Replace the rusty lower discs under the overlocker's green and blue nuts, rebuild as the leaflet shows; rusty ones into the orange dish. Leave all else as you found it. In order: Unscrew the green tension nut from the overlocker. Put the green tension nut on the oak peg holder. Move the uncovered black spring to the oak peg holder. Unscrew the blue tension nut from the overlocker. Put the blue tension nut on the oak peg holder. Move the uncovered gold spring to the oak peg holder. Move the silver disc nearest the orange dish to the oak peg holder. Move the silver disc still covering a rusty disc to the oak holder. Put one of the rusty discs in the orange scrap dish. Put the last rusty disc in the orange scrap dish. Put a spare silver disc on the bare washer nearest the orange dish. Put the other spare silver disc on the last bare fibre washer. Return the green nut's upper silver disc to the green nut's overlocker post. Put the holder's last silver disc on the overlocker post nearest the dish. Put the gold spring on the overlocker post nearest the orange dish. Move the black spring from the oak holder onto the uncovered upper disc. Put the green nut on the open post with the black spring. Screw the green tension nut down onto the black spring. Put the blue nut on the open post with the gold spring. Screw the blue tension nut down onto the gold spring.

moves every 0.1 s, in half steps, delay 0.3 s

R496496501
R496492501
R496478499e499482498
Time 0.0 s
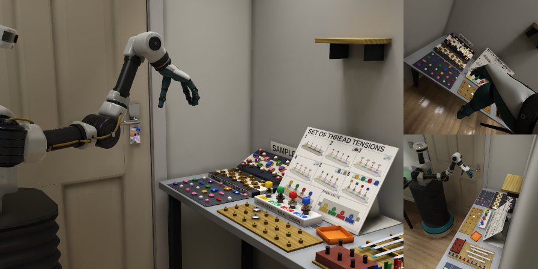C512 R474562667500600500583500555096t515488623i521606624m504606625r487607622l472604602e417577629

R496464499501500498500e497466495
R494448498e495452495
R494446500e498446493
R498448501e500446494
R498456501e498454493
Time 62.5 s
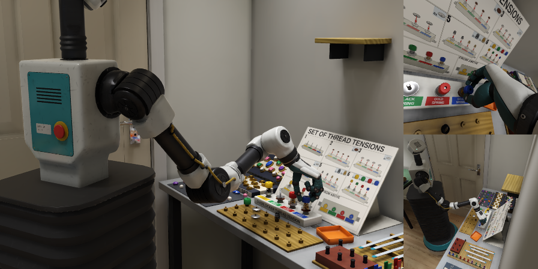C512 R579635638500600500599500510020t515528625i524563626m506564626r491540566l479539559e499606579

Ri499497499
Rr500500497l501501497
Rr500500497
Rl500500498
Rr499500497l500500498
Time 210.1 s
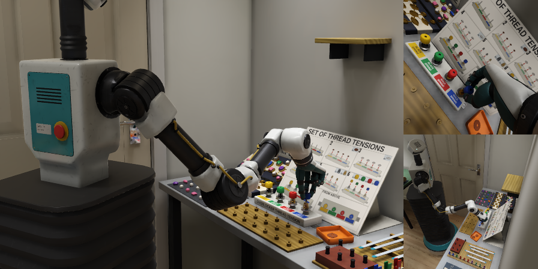C512 R578633638500600500562500578018t516528624i524561626m506563625r490543557l478541552e509603564

R498500499
R496504498
R496508498
Rt500507498r500500501
hold
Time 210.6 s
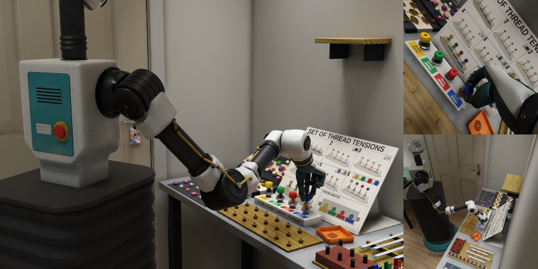C512 R579634638500600500562500578018t516528624i524561626m506563625r490543557l478541552e509604564

R498496499
hold
R496496498500504500500
R496496498500530500500
R498496499500558500500
R498496499500570500500
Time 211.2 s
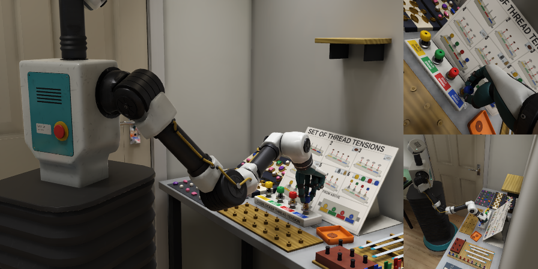C512 R578635638500600500563500578018t516529624i524561626m506563626r490543557l478541552e508604564

R496496498498572499500
R496496498498574499500
R496496498498568499500t500507499i499494498m500496498
R496496498500542500500t500508499i498493498m500495498r499500499
R496496498500516500500t500509498m500494498
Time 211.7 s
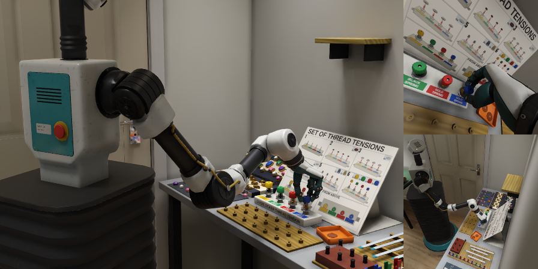C512 R579635638500600500596500527018t515529624i524561626m506564626r490543557l478541552e500606575

Rt501509498
Rr500500499
Rt501507498i499494498m500496498
Rt500502499i500498499m500499499
Rt500499500i500501500m500501500r500500501
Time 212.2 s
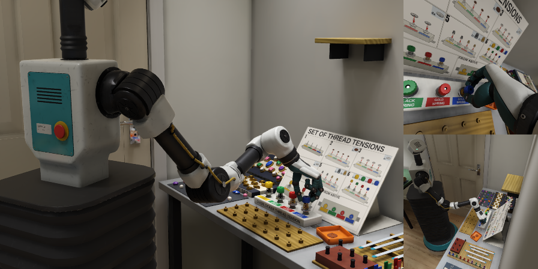C512 R579635638500600500600500508019t515529624i524561626m506564625r490543556l478541551e499605580

Rt500497500i500503500m500503500
Rt500495500i499505500m500505500
Rt500489500i500516499m500512499r500498503l500499501
Rt500492500i500514499m500509500r500498504l501498505
Ri500507499m500505500r500499503l500499504
Rr500500502
Ri500498500m500499500r500500502l500500502
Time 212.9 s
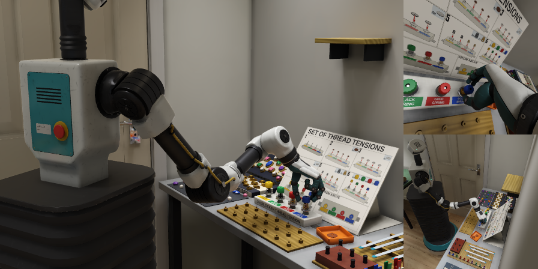C512 R578635638500600500600500508041t514520624i524576625m506575625r490541560l478540553e499605580

R494496499t501500500
R482496497r500500502l501500502
R471496492r500500502l501500502
R475496483500498500500r500500502
R485498474500494500500r500500502
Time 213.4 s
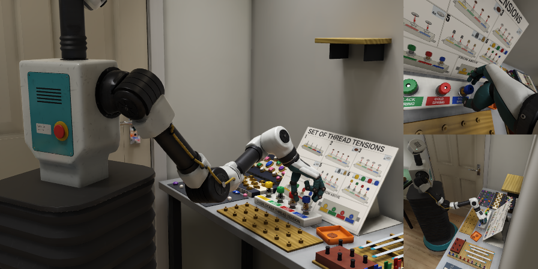C512 R577635638500600500600500508042t515518624i524575625m506575625r490541563l478539557e498606579

R488498473500494500500l500500501
R484498476500494500500i498492500
R479498482499494502500i498489500
R476498490499494502500i499487499r500499500
R475500498500494500500i500487499
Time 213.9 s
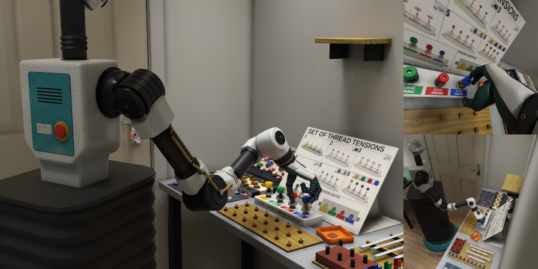C512 R574635633501600500599499512046t515518624i524584626m506575625r490541566l478539559e496610572

R474500504500492500500i501490499
R479498508500492500500i501496499
R483498510500494500500i501500500
R487498516499494502500i501502500
R488498523499494502500i501504501
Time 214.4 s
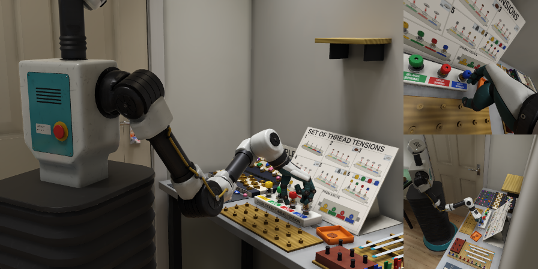C512 R568635632501600500598499518038t515518624i523569625m506575625r490540566l478539559e493612569

R491496527500494500500i500505501
R495496533501492498500
R501498533502492501500i500503500m502506501
R510498528500492500500m502511502
R519500517500492500500m502514503
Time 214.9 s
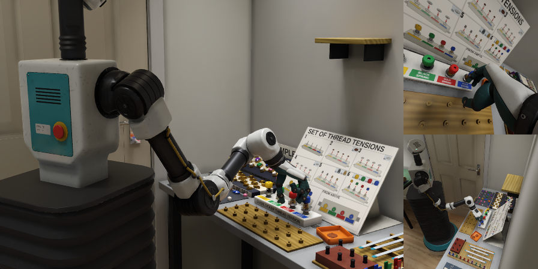C512 R566635635500600499598500521037t515519624i524573626m504568624r490540566l478539559e492612573

R523502508500492500500m502516503
R524502500499494502500m501514502
R521500496499494502500m500509501
R519498491500494500500
R518498484500496500500m498502501
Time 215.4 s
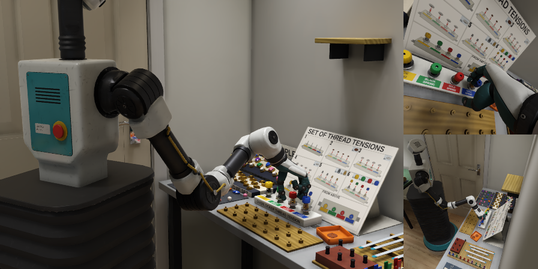C512 R569635641500600500596500529043t515519624i524575625m508578626r490540566l478539559e494610576

R514498478500496500500m498499500
R512496472498494499500m498497500
R507496468498494499500m498495500
R505496467500496500500i499499500m498494499
R498498469500496500500i498495499m500495499
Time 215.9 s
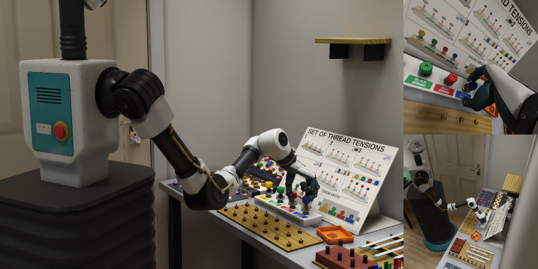C512 R574635638500600500594500533046t515518624i524576625m507583626r490540566l478539559e498609573

R490498474500494500500i498491499
R483498479500494500500i498489499m501498500
R480496487500494500500i499487499
R475496493500494500500i500487499
R475496498500494500500i501491499
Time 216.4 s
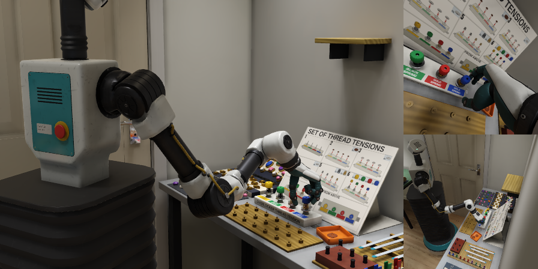C512 R575635630501600500592500538046t515518624i523582625m506576625r490540566l478539559e500610563

R477498503499492502500
R480498507499492502500i501499500
R481498514500494500500i501504501
R483498519500494500500i501506501
R485498524502494501500
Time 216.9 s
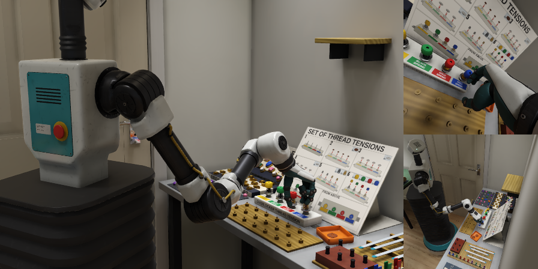C512 R569635629500600499590500544039t515518624i523569624m506575625r490540566l478539559e498611560

R487498531502492501500i500503500
R492498534500492500500m502506501
R503500529500492500500m502510502
R512500523500492500500m502513502
R520502515499494502500m502515502
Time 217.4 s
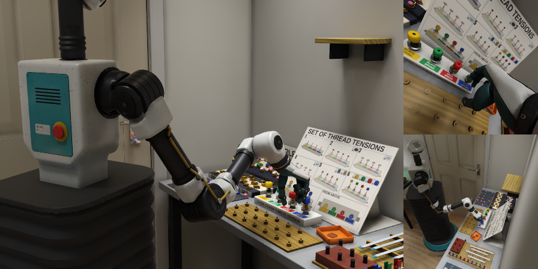C512 R566635634500600500588500548037t515519624i524575625m505566623r490540566l478539559e495612565

R523502508499494502500m501513502
R522502501500494500500
R521498496500494500500m499505501
R519498491500496500500m498502501
R521498483500496500500m498498501
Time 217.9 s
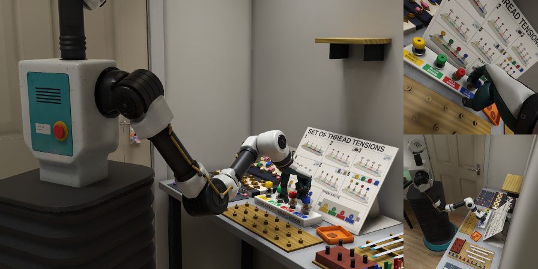C512 R570636639500600500584500554044t515519624i524575625m509580625r490540566l478539559e498610568

R518498477498496499500m498496500
R512498483m498494500
Rm498494499
R498496495500500500500m499494499
Ri499497500m499494499
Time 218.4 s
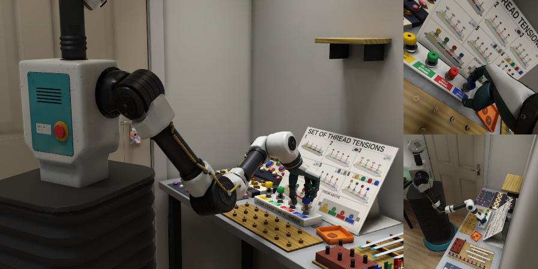C512 R575636636500600500582500557046t515518624i524577625m506581626r490540566l478539559e502608565

Ri499496500m500494499
Rm500493499
Ri499495500
R498498495t500504500i499498500m501497499
R508496492500498500500i499499500m501498499
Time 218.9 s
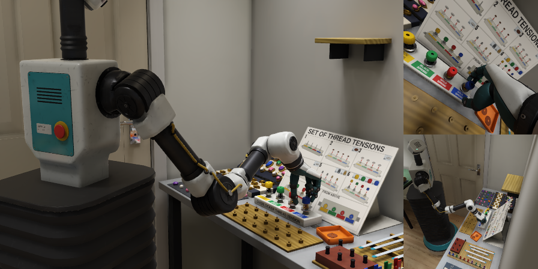C512 R575636636500600500582500557045t515518624i524578626m505579626r490540566l478539559e503608564

R518496488500496500500t500504500m501499499
R516496483498496499500i500496499m500497499
R509496480498496499500t500510498i499492499m500493499r500501498l501500498
R498496480500496500500t501521495i499487498m499488497r500500497
R498494488500494500500t502524492i498485497m499488496r500500497l501500497
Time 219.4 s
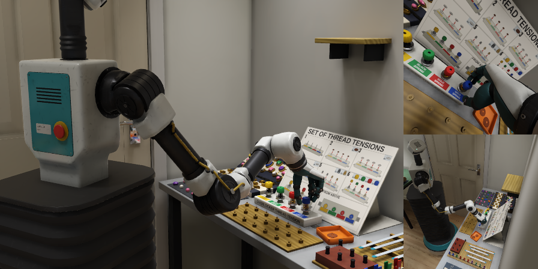C512 R578636634500600500581500559039t515523624i524577626m506576625r490540566l478539559e505607562

R520496524500494500500t502515495m500493498r500500497
R536496553500494500500t499482505i501499501m501505503r500500502l500500502
R519492543r500500502l500500502
R490496518502496501500t500479505r500500502
R476500509502494501500t503486502r500500502l500500501
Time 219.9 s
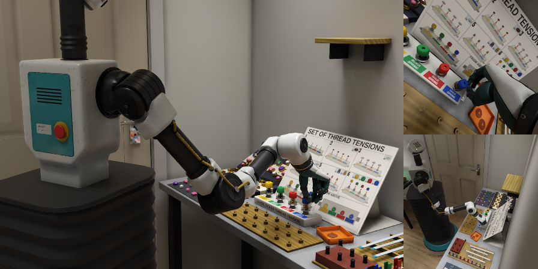C512 R582636634500600499578500563004t516544618i522563623m506563622r490540562l479539556e507605562

R473498512500494500500t506490501
R479498517500494500500t506495500
R487498520t505498500
R495496522501496498500t500504500
R492496514501494498500t498506500
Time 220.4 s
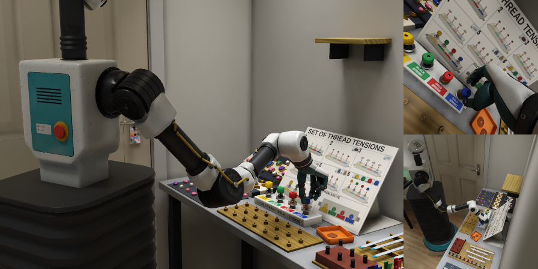C512 R580635639500600499575501567038t515517625i524570626m507570625r490540566l479539559e507604569

R462496486500494500500t498506500
R440496463500496500500t499506499
R463496471500496500500
R498494490500494500500t500501500
R517498496499494502500
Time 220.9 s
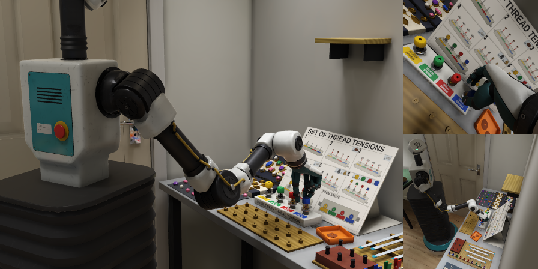C512 R575636641500600499571500570033t515522625i524570626m507570625r490540566l479539559e505605569

R521498492500496500500m498494498
R521496483500496500500
R516496479500496500500m499494499
R515496480500496500500
R513496484500496500500i500499499m500493498
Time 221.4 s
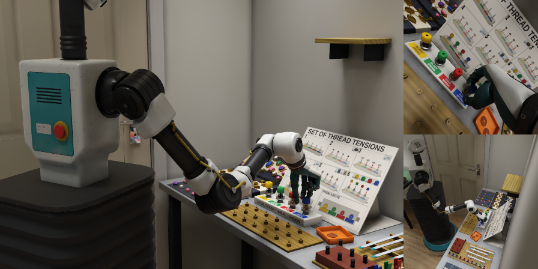C512 R576636637500600500567500574033t515523625i524570626m506574626r490540566l479539559e506606562

R512496481498496499500
R509496478498496499500i499495499m500499500
R506498476500494500500i499493499m500503501
R504498486500494500500i499491499
R517496527500496500500i499490498
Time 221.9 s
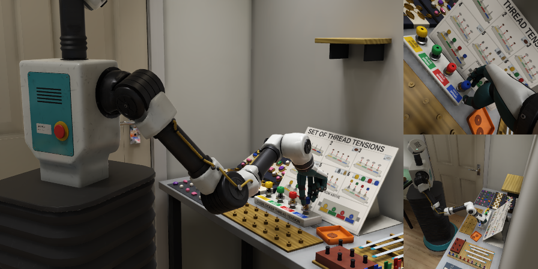C512 R579635634500600500564500577033t515523625i525576626m506567624r490540566l479539559e509604559

R527496558500496500500i499489498
R511496546500494500500i499497499
R487496514498494499500i500503501
R476496500501496498500
R475496502503496499500t504503500
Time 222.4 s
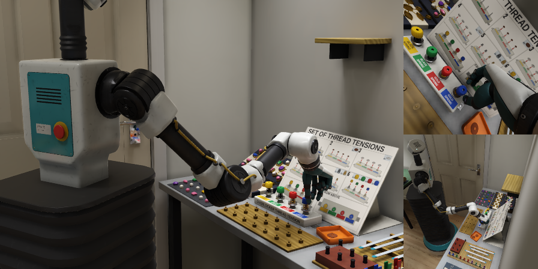C512 R584636639500600500560500580032t513520625i523566624m506570625r490540566l479539559e511601567

Rt506502500i500501500
Rt508502500
Rt509502500
Rt510503499
hold
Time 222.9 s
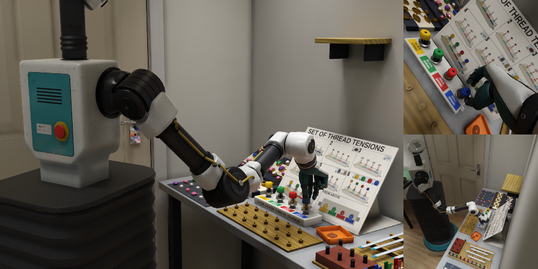C512 R581635639501600500558500582032t510522624i523570625m506570625r490540566l479539559e510602565

Rt511504499
hold
R490496502t511505500
R486498496500500500500t511505500
R482500492t511505500
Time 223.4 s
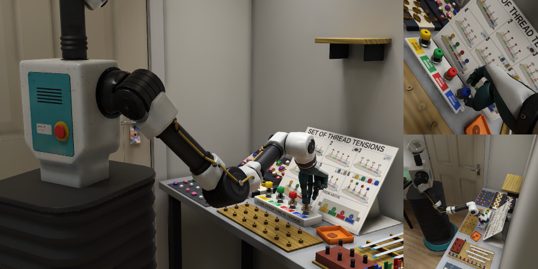C512 R581636639501600500558500582033t513521624i523570625m506570625r490540566l479539559e510602565

R485498494
Rt498500500
R499496497t493498500
Rt492497500
hold
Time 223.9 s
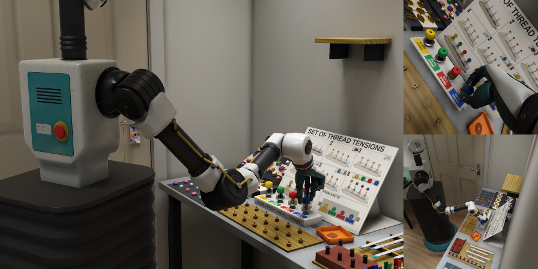C512 R578636638501600500557500582029t523526624i523570625m506570625r490540566l479539559e509604563

Rt498500500m500499500
Rt499504500i500496500m500495500
hold
Ri500496500m500495500
Rt500503500i500496500m500495500
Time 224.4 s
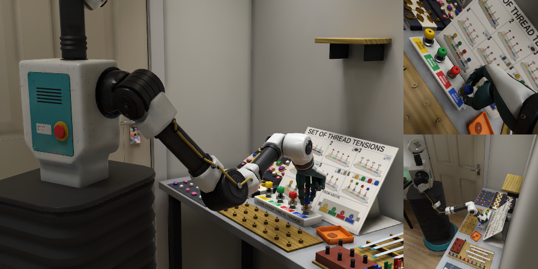C512 R579636638500600500558500582029t515525624i523569625m506568625r490540566l479539559e509604563

Ri500496500m501500500
Rt500498500i500495500
Rt500501500i500499500m500498499
Rt501510498i499496499m499493498r500501498l500500499
Rt502517496i499493497m499490497r500500497l500500497
Rt501513497i499494498m500493498r500500497l501500497
Rt501514496i499493498m500492497r500500497
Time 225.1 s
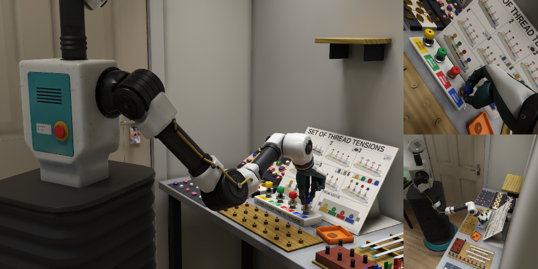C512 R579636638500600500558500582021t515528624i524563626m507564625r490540566l479539559e509603563

Ri499493498r500500497l501501498
Rr500500497l500500498
Rt501515495i499492497m500491496r500500497l500500498
Rr500501497l500500498
R498496499500514500500t501516495l500501498
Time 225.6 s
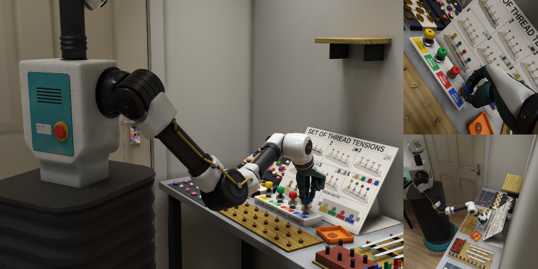C512 R579636638500600500558500582018t515530624i524563625m506563625r490540561l479540555e509604563

R498496499500534500500r500501498l500501498
R496496498500546500500
R496496498500550500500t502517495m499490496r499501498l500501499
R498496499500552500500t504518495i498492498l500501499
R499496497500552500500t505519493i498491497m499488495r500501499
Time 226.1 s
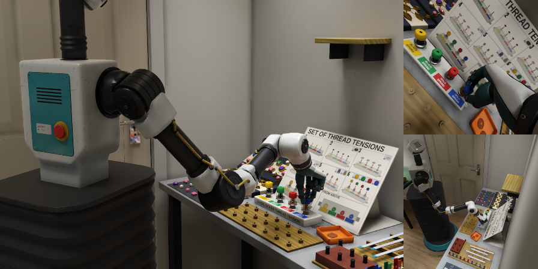C512 R579636638500600500573500568018t513530624i524562625m507564625r490541557l478541552e506605566

R499496497498552499500t506520493r500502499
R499496497498552499500
R499496497500550500500
R497496497500550500500
R497496497498538499500
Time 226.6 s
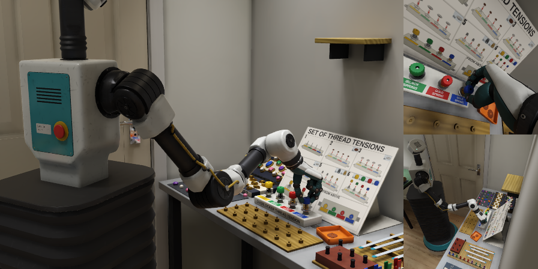C512 R579636638500600500597500526017t512530623i524561625m507564625r490543556l478542551e500606575

R497496497498518499500t508519494m499487495
hold
Rt510520494
Rt509519494i498493498
R497494497t504509498i499497499m499494498
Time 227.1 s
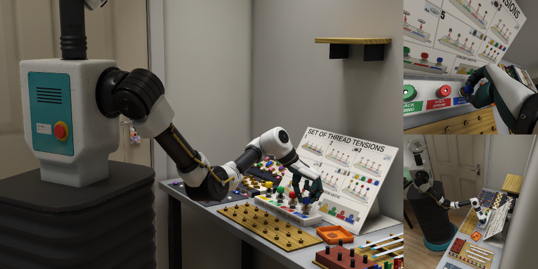C512 R579636638500600500600500500017t511531623i524561624m507564625r490543555l478542551e498605582

Rt499500500i500500499m500501500
R497494497t499498500i500502500m500502500
R497492497t500496500i500504500m500504500
R497482497t502490500i500511501m500510500r500498502l500499502
R499466497t503491500i500512500r500499504l500499503
R492450494500490500500i499508500m499505499r500498507l501498506
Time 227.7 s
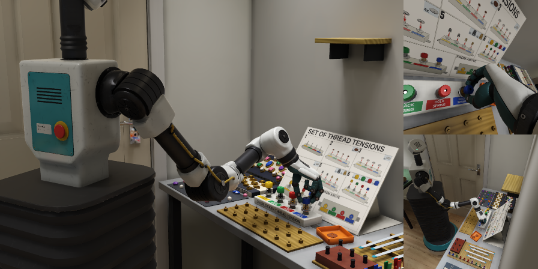C512 R579636638500600500600500500020t511529624i524563624m508566626r490543555l478542551e498605582

R482434486500476500500t502498500i499502500
R468434469500468500500m499500500r500500504l500500503
R455446452500466500500r500500502l500500502
R451462446500464500500r500500502
R455476452500464500500
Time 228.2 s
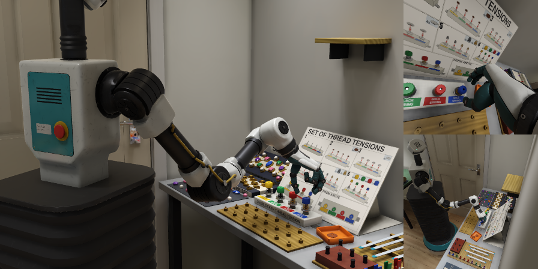C512 R577624635500600500599500511040t514519624i524575625m507574625r490541563l479539557e501606576

R467486466499466502500r500500502l501500501
R478492480499466502500r500499501
R487496490499474502500r500499501
hold
R496496500502496501500
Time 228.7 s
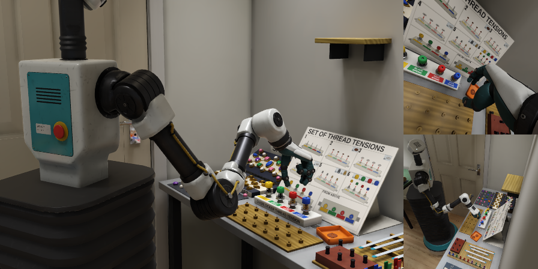C512 R567617624501600500592499539041t514519624i523574625m506575625r490541565l478539559e503609558

R497496501
R498496499500500500500
hold
hold
R497498501
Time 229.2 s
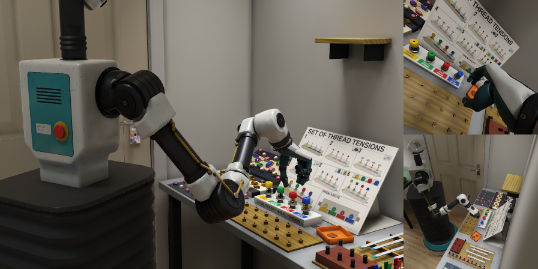C512 R565617623500600500587500550041t514519624i523574625m506575625r490540566l479539559e506607551

hold
hold
hold
hold
hold
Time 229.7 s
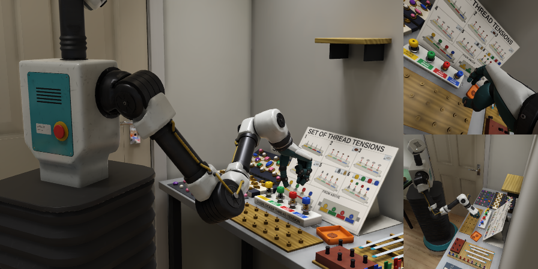C512 R565617623500600500587500550041t514519624i523574625m506575625r490540566l479539559e506607551

hold
hold
hold
hold
hold
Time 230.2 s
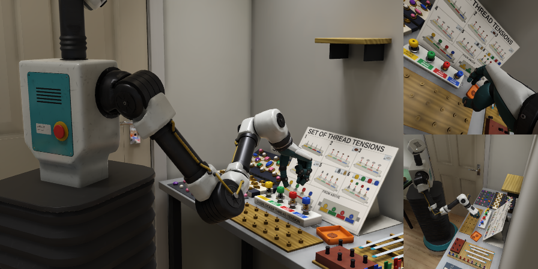C512 R565617623500600500587500550041t514519624i523574625m506575625r490540566l479539559e506607551

done
